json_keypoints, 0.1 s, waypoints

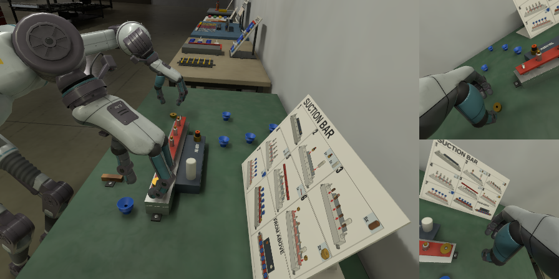R 858 -165 183, -1 0 -100, 100 -7 -1, 38, tips 21 29 153, 34 87 155, 9 87 154. L 629 391 84, 0 0 -100, -92 -38 0, 44, tips 21 -26 153, 34 -90 155, 9 -90 154. Base. Camera 1069 -444 497, -25 80 -54, 94 33 5
{"right": {"points": [858.9, -164.9, 302.9, 829.3, -163.2, 183.1, 886.9, -167.3, 182.7], "thumb": [21.1, 28.9, 153.1], "index": [33.7, 87.1, 154.6], "middle": [9.3, 87.1, 154.0]}, "left": {"points": [628.9, 391.1, 203.9, 599.4, 378.5, 83.9, 658.7, 403.1, 83.9], "thumb": [20.8, -25.8, 152.9], "index": [33.6, -90.3, 154.7], "middle": [9.1, -90.4, 154.1]}, "base": [0.0, 0.0, 0.000]}

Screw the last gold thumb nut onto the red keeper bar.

{"right": {"points": [858.4, -164.2, 302.5, 828.9, -162.5, 182.7, 886.5, -166.6, 182.3], "thumb": [21.0, 29.1, 153.1], "index": [33.5, 87.4, 154.8], "middle": [9.2, 87.2, 154.0]}, "left": {"points": [632.1, 390.6, 180.9, 606.5, 372.5, 60.7, 658.5, 410.4, 61.1], "thumb": [20.9, -25.5, 152.9], "index": [33.5, -90.4, 154.7], "middle": [9.1, -90.5, 154.1]}, "base": [0.1, 0.5, 0.001]}
